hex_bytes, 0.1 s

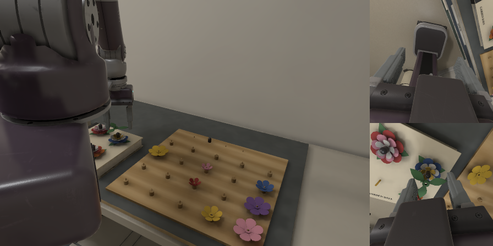R -191 359 699, 1 100 -1, 99 -1 11, 57. L -473 193 489, 0 100 0, 92 0 39, 94. Base. Camera 469, 2 44 90, 100 -4 0

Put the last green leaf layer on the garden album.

8246DA8097FC807793667800800800800800800000800800800
